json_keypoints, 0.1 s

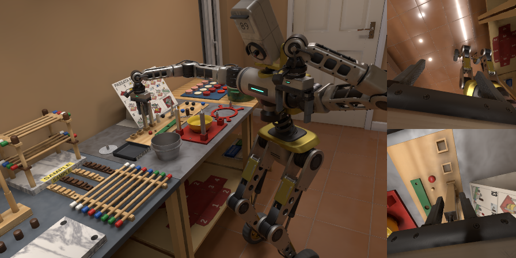R 418 -593 115, 0 0 -100, 46 -89 0, 35. L 240 299 326, 0 0 -100, -8 -100 0, 110. Base. Camera 931 892 709, -44 -79 -43, -85 52 -10
{"right": {"points": [417.4, -594.1, 234.9, 404.9, -569.2, 115.0, 430.3, -617.8, 114.8]}, "left": {"points": [240.1, 299.5, 446.0, 234.9, 234.6, 326.0, 244.8, 364.2, 325.9]}, "base": [0.0, 0.0, 0.000]}

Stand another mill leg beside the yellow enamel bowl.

{"right": {"points": [417.5, -594.1, 234.7, 413.0, -584.7, 114.7, 422.4, -602.3, 114.7]}, "left": {"points": [240.1, 299.5, 445.9, 234.8, 234.6, 326.0, 244.8, 364.3, 325.9]}, "base": [-0.1, 0.1, 0.000]}
